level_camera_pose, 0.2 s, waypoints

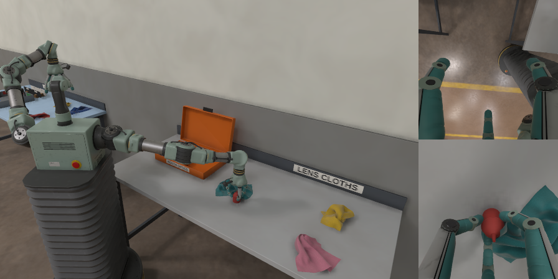R 159 927 1229, 0 100 0, -9 0 100, 35, tips 0 -18 146, 27 15 147, -24 13 146. L -932 471 1711, 0 100 0, 100 0 -1, 142, tips 0 82 147, 71 -41 147, -71 -41 147. Base. Camera 966, 0 43 90, 100 -1 0
R540732557500600500491500600035t500500500i500500500m500500500 L267618678500600500600500499142t500500500i500500500m500500500 B500500500

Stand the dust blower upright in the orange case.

R540731557500600500491500600021t500509496i485492494m514493494
